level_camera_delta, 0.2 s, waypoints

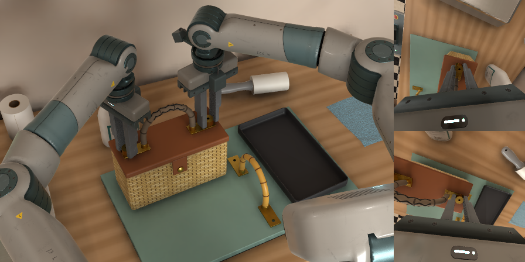R 9 1020 1005, 0 100 0, 80 0 60, 24. L -171 1020 917, 0 100 0, -75 0 66, 24. Base. Camera 2018, -1 73 69, 100 2 0

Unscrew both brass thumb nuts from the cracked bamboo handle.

R500501500500548500508 L500501501500548499508 B500500500
